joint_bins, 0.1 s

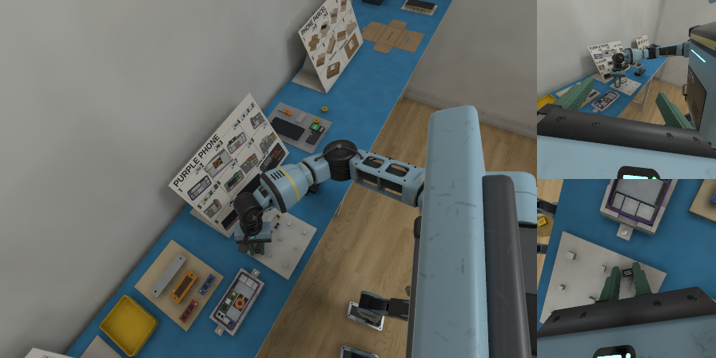R joints 88 29 -76 81 -92 79 -62, 530 -103 865, -11 33 -94, 94 34 0, 23. L joints 26 47 40 123 -50 86 -42, 341 329 1188, 29 -94 -16, -95 -26 -15, 110. Torso joints 450. Base. Camera 337 77 1760, 24 -44 -87, -95 -31 -10

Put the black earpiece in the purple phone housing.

128 128 128 128 128 128 128 53 128 128 128 128 128 128 128 255 128 128 128 128
